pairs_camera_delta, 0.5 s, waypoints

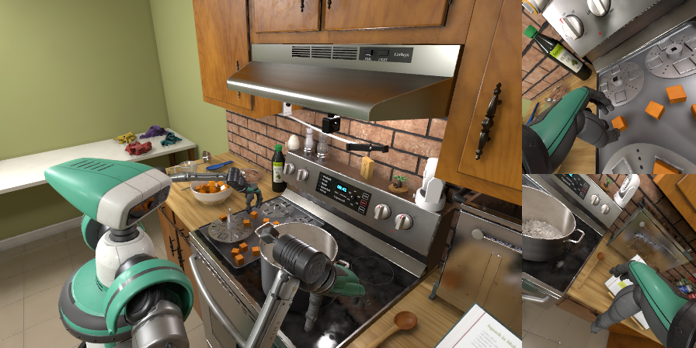R 139 269 597, 3 91 42, 82 -26 51, 96, tips 15 -12 123, 21 106 124, 4 106 125, -13 107 122, -28 104 102. L -32 156 1394, 3 91 42, -62 35 -70, 36, tips 15 -21 124, 24 -72 125, 7 -72 126, -10 -40 66, -22 -39 59. Base. Camera 784, -3 -91 -42

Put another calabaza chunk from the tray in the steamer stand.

R: position x=+0 y=+0 z=+0 | L: position x=-3 y=+26 z=+12 rotation rx=+0.2 ry=-1.1 rz=+0.0 thumb thumb_x=+0 thumb_y=+0 thumb_z=+0 index index_x=+0 index_y=+1 index_z=+0 ring ring_x=+0 ring_y=+0 ring_z=+0 little little_x=+0 little_y=+0 little_z=+0 | base forward=+0 left=+0 turn_left=+0.0
